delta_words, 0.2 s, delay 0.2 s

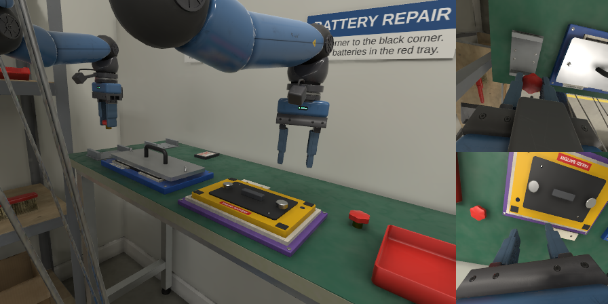R 150 132 513, -1 100 1, -97 -1 23, 48. L -379 126 816, 0 100 0, 79 0 -62, 34. Base. Camera 244, 2 24 97, 100 -6 0

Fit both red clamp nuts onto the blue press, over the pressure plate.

R right 99 down 15 near 53 ccw 33 L right 0 close 34 B500500500
